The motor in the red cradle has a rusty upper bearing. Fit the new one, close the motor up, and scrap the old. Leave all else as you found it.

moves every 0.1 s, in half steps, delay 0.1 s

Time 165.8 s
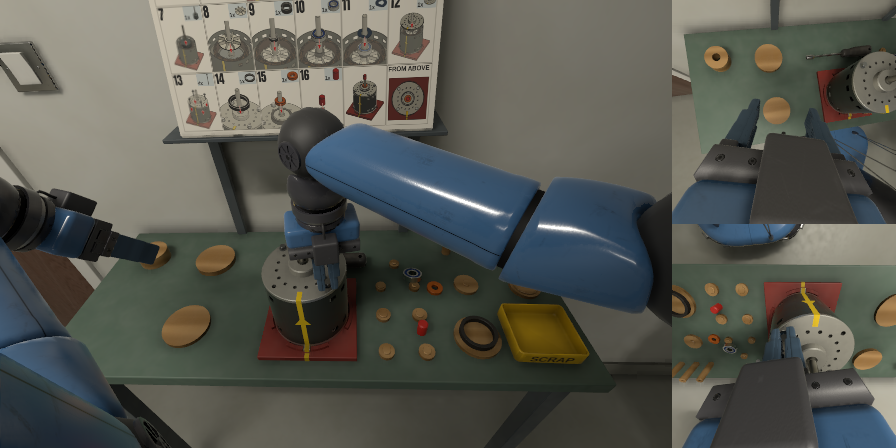C539 R486595330500600500403500474009e547532278 L414578335520582554594500466066e463544253

R499500496500434500509
R501500496500478500500
hold
hold
hold
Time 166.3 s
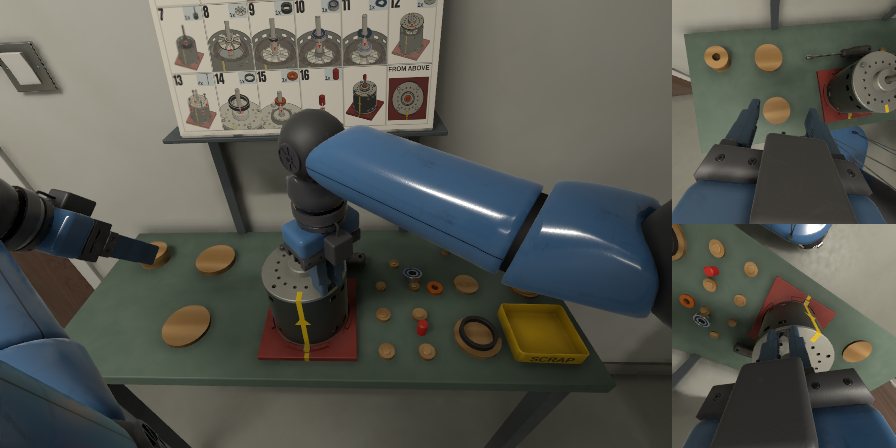C539 R486595329500600501421500438018e547533278 L414578335520582554594500466066e463544253

R500500502500508500500
R500498500500548500500
R500498500500592500500
R500500500500610500500
R500500500500612500500
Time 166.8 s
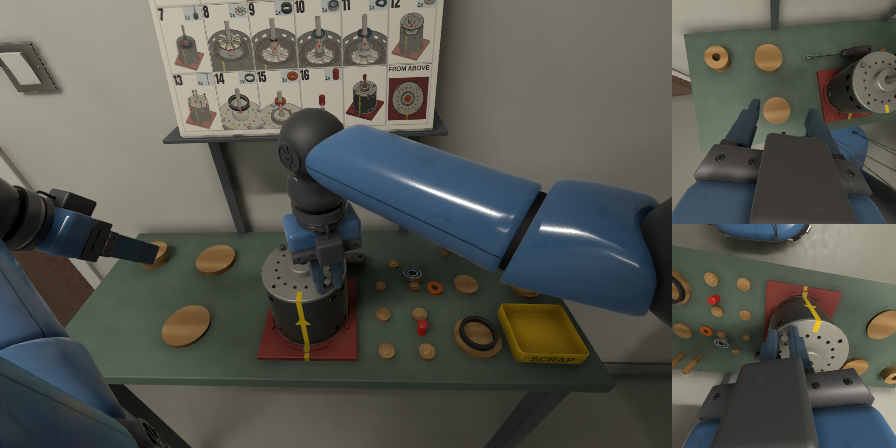C539 R486595330500600500404500471018e547532278 L414578335520582554594500466066e463544253

R500500500500614500500
R500500500500614500500
R500498500500612500500
R500498500500614500500
R500500500500614500500
